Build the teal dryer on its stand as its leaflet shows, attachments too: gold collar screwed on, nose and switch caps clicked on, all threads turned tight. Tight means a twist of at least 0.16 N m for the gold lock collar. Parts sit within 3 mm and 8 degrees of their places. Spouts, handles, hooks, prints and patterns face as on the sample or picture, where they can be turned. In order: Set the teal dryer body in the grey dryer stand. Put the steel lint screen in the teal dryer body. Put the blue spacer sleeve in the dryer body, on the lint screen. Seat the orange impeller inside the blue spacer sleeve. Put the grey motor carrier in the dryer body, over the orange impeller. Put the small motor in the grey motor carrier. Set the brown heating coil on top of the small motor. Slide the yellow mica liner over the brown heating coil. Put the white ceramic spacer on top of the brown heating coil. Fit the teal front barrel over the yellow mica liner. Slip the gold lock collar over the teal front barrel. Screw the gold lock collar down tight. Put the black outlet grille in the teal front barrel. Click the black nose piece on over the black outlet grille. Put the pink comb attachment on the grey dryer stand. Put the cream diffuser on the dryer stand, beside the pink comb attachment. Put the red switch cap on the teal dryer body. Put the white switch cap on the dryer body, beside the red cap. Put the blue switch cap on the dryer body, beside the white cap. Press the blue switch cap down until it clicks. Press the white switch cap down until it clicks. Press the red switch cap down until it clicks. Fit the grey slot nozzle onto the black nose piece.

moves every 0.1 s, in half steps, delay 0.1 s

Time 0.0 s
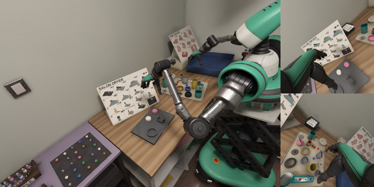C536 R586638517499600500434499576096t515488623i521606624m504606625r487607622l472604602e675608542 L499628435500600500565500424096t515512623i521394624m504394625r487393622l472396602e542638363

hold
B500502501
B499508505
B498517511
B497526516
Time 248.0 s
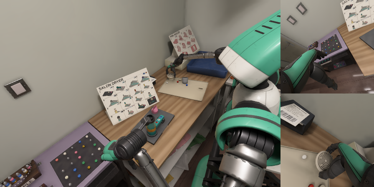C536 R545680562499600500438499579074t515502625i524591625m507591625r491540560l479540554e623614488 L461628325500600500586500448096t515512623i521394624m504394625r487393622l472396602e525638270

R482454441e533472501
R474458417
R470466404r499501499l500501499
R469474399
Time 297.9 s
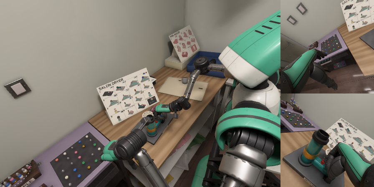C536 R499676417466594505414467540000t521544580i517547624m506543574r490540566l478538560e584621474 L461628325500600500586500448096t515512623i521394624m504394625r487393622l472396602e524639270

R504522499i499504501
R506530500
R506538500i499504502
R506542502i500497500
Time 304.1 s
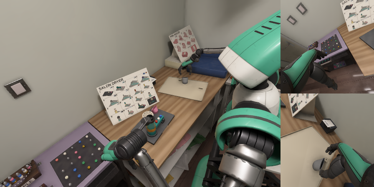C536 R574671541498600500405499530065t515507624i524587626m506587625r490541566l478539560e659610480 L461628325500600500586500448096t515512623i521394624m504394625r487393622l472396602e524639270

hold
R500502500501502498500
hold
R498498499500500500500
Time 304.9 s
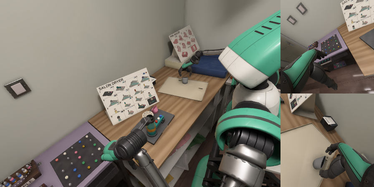C536 R574676542499600500405499531065t515507624i524587626m506587625r490541566l478539560e658610481 L461628325500600500586500448096t515512623i521394624m504394625r487393622l472396602e524639270

R500542500
R500542500
R500536500
R500526500
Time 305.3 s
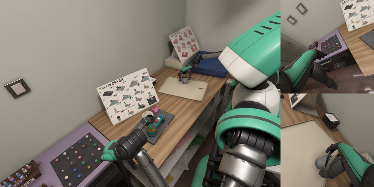C536 R573684542499600500405499531065t515507624i524587626m506587625r490541566l478539560e656611482 L461628325500600500586500448096t515512623i521394624m504394625r487393622l472396602e524639270

R502514501
R500506500
hold
hold
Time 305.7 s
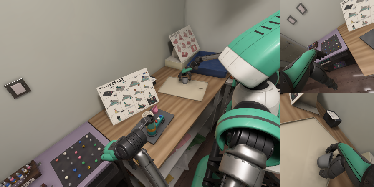C536 R573688542499600500405499531065t515507624i524587626m506587625r490541566l478539560e655612482 L461628325500600500586500448096t515512623i521394624m504394625r487393622l472396602e524639270

hold
Rt500505500i500496500m500495500
R502500499
Rt500505500i500496500m500495500
Rt500505500i500496500m500495500
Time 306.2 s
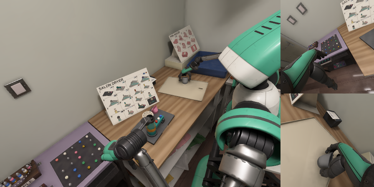C536 R574688542499600500405499531057t515511624i524583626m506582625r490541566l478539560e655612482 L461628325500600500586500448096t515512623i521394624m504394625r487393622l472396602e524639270

R500500500i500495500m500495500
Rt499504500i500495500m500495500
Rt499504500i500495500m500495500
Ri500495500m500495500
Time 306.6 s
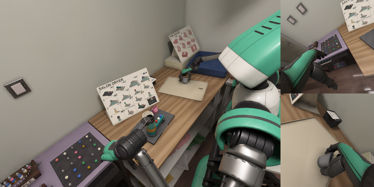C536 R574688542499600500405499531048t515515624i524578626m506578625r490541566l478539560e655612482 L461628325500600500586500448096t515512623i521394624m504394625r487393622l472396602e524639270

Rt500499500i500494500m501500500
Rt500501500i499499500m500499500
Rt501515498i499494499m500493498r500500498l501500498
Rt503530493i498488497m499486496r500500497
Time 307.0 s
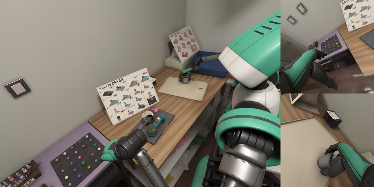C536 R574688542499600500405499531046t515514625i524575626m506576626r490541566l478539560e655612482 L461628325500600500586500448096t515512623i521394624m504394625r487393622l472396602e524639270

Rt504538489i498483496m499483494l501500497
Rt503536490i498483496r500500497
R500496500t503536489i498480495m500481494r500500497l501500497
R500486500
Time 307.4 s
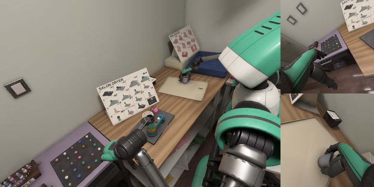C536 R574688542499600500405499531043t515517624i524575625m505575625r490540562l479539556e655612482 L461628325500600500586500448096t515512623i521394624m504394625r487393622l472396602e524639270

R499472498500498500500r500500497l500500498
R490458485500494500500l500500498
R480448467500492500500
R467446442500486500500r500501497l500501498
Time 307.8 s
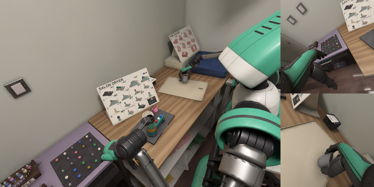C536 R571680538499600500404499527043t515517624i524575625m506575625r490540559l479539554e657611481 L461628325500600500586500448096t515512623i521394624m504394625r487393622l472396602e524639270

R454450422500478500500
R447456411500476500500
R444462408500476500500t502536489r499501499l500501499
R444468408498476499500
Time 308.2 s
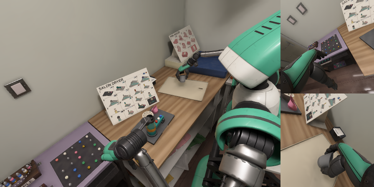C536 R562671523499600501401499513043t515517624i524575625m506575625r490541557l479540552e659610480 L461628325500600500586500448096t515512623i521394624m504394625r487393622l472396602e524639270

R444472406498476499500
R444472406500476500500r500501499l500501499
R444472406500476500500
R444472406498476499500
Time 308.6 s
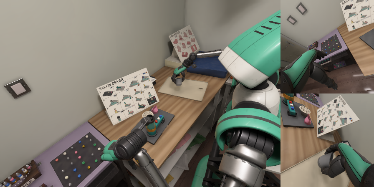C536 R550665503499600501400499495043t514517624i524575625m506575625r490542556l478542551e655609482 L461628325500600500586500448096t515512623i521394624m504394625r487393622l472396602e524639270

R444472408498476499500e455492518
R444472408500476500500e449486516
R444470406499476502500
R444472406498476501500
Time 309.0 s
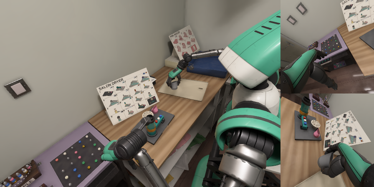C536 R537658483500600501403500477043t514517624i524575625m506575625r490542556l478542551e646608486 L461628325500600500586500448096t515512623i521394624m504394625r487393622l472396602e524639270

R444472406498476499500
R444472408500476500500
R444472408500476500500
R444472406499476502500e419484499
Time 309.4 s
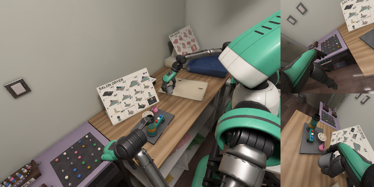C536 R524652460500600500409500458043t514517624i524575625m506575625r490542556l478542551e627606488 L461628325500600500586500448096t515512623i521394624m504394625r487393622l472396602e524639270

R444472406499476502500e416482494
R444470406500476500500e412486489
R444472406500476500500e411488482
R444470408499478502500e412484474
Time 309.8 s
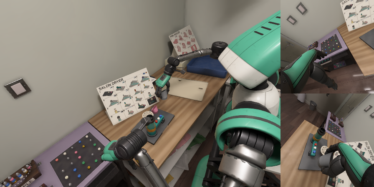C536 R513647442500600501417501444043t514517624i524575625m506575625r490542556l478542551e612603487 L461628325500600500586500448096t515512623i521394624m504394625r487393622l472396602e524639270

R445472409499478502500e413486468
R446476407500476500500e410490459
R444480406498476499500e408490450
R444486408499476502500
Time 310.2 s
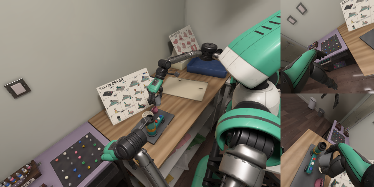C536 R499640419501600500430501428043t514517624i524575625m506575625r490542556l478542551e588599477 L461628325500600500586500448096t515512623i521394624m504394625r487393622l472396602e524639270

R446496413499478502500
R458508429499486502500
R472520452499494502500
R488526478499498502500
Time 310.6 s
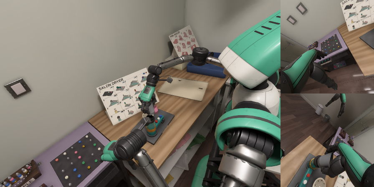C536 R490642404500600500439500421043t514517624i524575625m506575625r490542556l478542551e574601467 L461628325500600500586500448096t515512623i521394624m504394625r487393622l472396602e524639270

R497526495
R501516502t504536489r500501500
R501506502
hold
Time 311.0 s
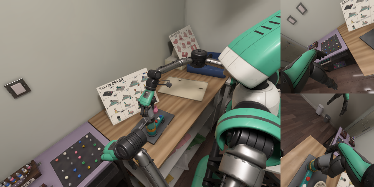C536 R489646403500600500439500421043t514517624i524575625m506575625r490543556l478542551e574603467 L461628325500600500586500448096t515512623i521394624m504394625r487393622l472396602e524639270

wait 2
R500502500e500494500
R498504499499502502500
R498506499
R499506502
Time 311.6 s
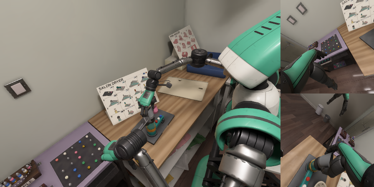C536 R489647403499600500438499421043t514517624i524575625m506575625r490543556l478542551e574602467 L461628325500600500586500448096t515512623i521394624m504394625r487393622l472396602e524639270

R499506502
R500506500
hold
hold
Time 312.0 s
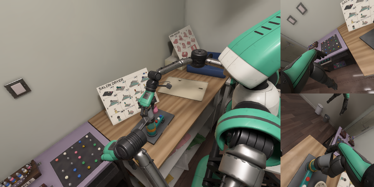C536 R489648403499600500438499421043t514517624i524574625m506575625r490543556l478542551e574603467 L461628325500600500586500448096t515512623i521394624m504394625r487393622l472396602e524639270

hold
R500508500
R500514500
R500518500
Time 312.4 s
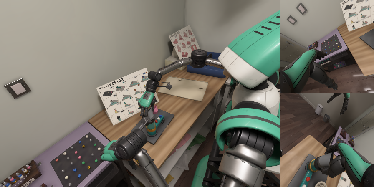C536 R489649403499600500438499421043t514517624i524574625m506575625r490543556l478542551e574603467 L461628325500600500586500448096t515512623i521394624m504394625r487393622l472396602e524639270

R502520501
R502524501
R502526501
R502526501
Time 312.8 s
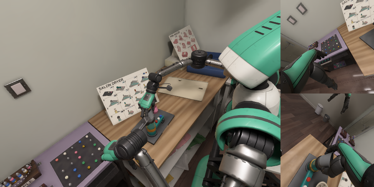C536 R489651403498600500438499421042t514517624i524574625m506575625r490543556l478542551e574605467 L461628325500600500586500448096t515512623i521394624m504394625r487393622l472396602e524639270

R502526501
hold
hold
R501518502
R501512502
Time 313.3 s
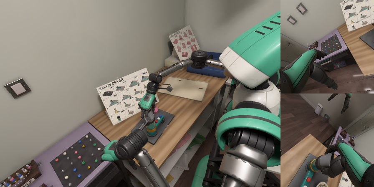C536 R489651403498600500438498421042t514517624i524574625m506575625r490543556l478542551e574605467 L462628325500600500586500448096t515512623i521394624m504394625r487393622l472396602e524639270

R499506502
R499500502
hold
R500500500
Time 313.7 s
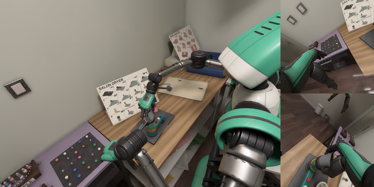C536 R489651403499600500438499421042t514517624i524574625m506575625r490543556l478542551e574605467 L461628325500600500586500448096t515512623i521394624m504394625r487393622l472396602e524639270

R500500500500502500500
hold
R502500501500500500500
Rt503528493i498486497m500486496
R500500500t501510499i499495499m500495499
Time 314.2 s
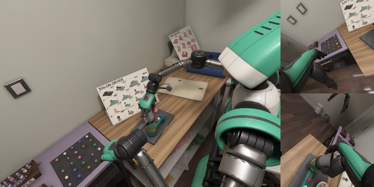C536 R489651403498600500438499422043t514517624i524574625m506575625r490543556l478542551e574605467 L461628325500600500586500448096t515512623i521394624m504394625r487393622l472396602e524639270

R500498500t500499500i500501500m500501500
Rt500499500i500501500
Rt500499500i500502500m500502500
R500496500t500499500i500502500m500502500
R500488500t500495500i500506500m500506500r500499501l500499501e501488498
R500474500t501490499i500511500m500511500r500500503l500500503
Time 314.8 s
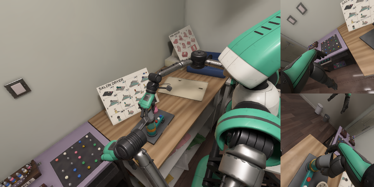C536 R489651403499600500438499422048t514514625i524577625m506578625r490543556l478542551e574605467 L461628325500600500586500448096t515512623i521394624m504394625r487393622l472396602e524639270

R500462500t501492500m500509500r500498506l500499504
R502450501t501496500r500499504l501497504
R500442500r500497504l501498505
R500450500t500501500r500498504l500500503
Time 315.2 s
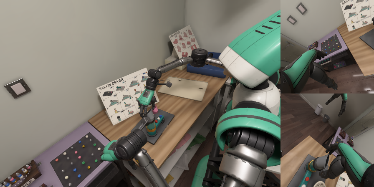C536 R489641403499600500438499422067t515505624i524587625m506588625r490541561l478540555e574600467 L461628325500600500586500448096t515512623i521394624m504394625r487393622l472396602e524639270

R500466500l500500503
R500484500
Rr500501501
Rr500501501l501500501
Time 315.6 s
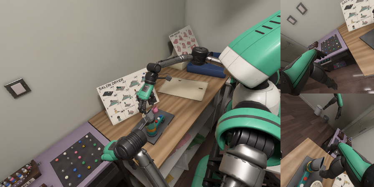C536 R489635403499600500438499422067t515506624i524588625m506588625r490539565l478539559e574598466 L461628325500600500586500448096t515512623i521394624m504394625r487393622l472396602e524639270

hold
R502496501t500498500i500502500m501502500
R502484501t500493500i500507500m501507500e504488501
R506470500e506482502
R520458502e512480508
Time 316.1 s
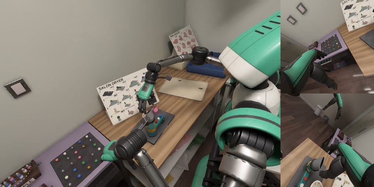C536 R489633403498600500438499422074t515502624i524592625m507592625r490540566l479539560e574596466 L461628325500600500586500448096t515512623i521394624m504394625r487393622l472396602e524639270

R538446505e526476518
R564452508e543474531
R585464510
R593478511
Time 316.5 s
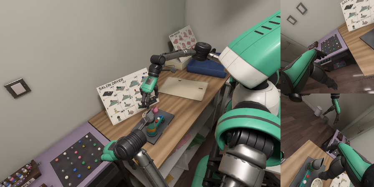C536 R497624404498600500438499422080t515499624i524594625m507594625r490540566l479539560e580592470 L461628325500600501586500448096t515512623i521394624m504394625r487393622l472396602e524639270

R586484511
R564490508
R543494504
R520498502
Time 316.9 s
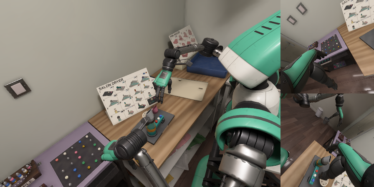C536 R515621406498600500438498422080t515499624i524594625m507594625r490540566l479539560e594592479 L461628325500600500586500448096t515512623i521394624m504394625r487393622l472396602e524639270

hold
R500500500
hold
hold
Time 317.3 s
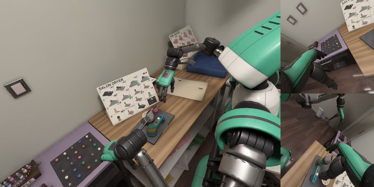C536 R517620407498600500438499422080t515499624i524594625m507594625r490540566l479539560e594592479 L461628325500600500586500448096t515512623i521394624m504394625r487393622l472396602e524639270

hold
hold
hold
hold
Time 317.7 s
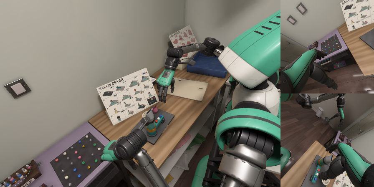C536 R517621407499600500438499422080t515499624i524594625m507594625r490540566l479539560e594592479 L461628325500600500586500448096t515512623i521394624m504394625r487393622l472396602e524639270

hold
hold
hold
hold
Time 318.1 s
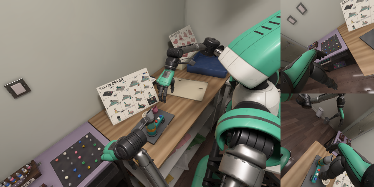C536 R517621407499600500438499422080t515499624i524594625m507594625r490540566l479539560e594592479 L461628325500600500586500448096t515512623i521394624m504394625r487393622l472396602e524639270

done
